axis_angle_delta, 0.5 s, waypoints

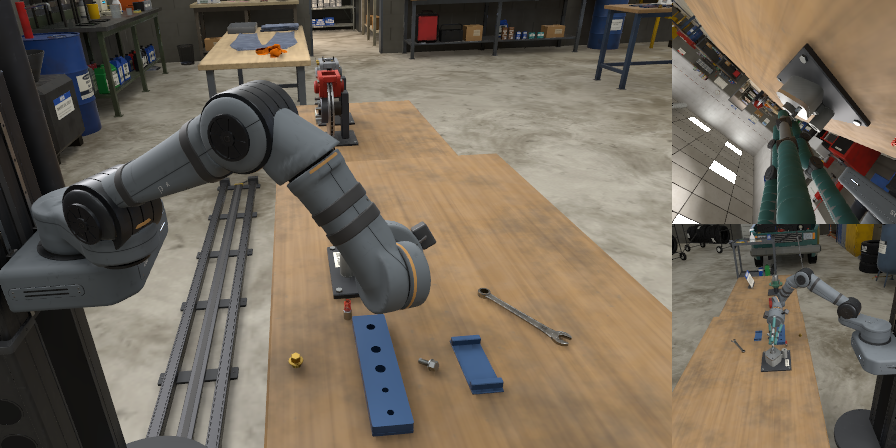R 570 -45 92, 12 93 -36, -4 -36 -93, 16. Base. Camera 438 -808 525, 6 89 -46, 100 -8 -3

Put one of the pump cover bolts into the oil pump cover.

position: 0.0 0.0 -1.3; rotation: -0.54 0.54 -0.65 0.1; gripper: 1.0
base: 0.0 0.1 0.0
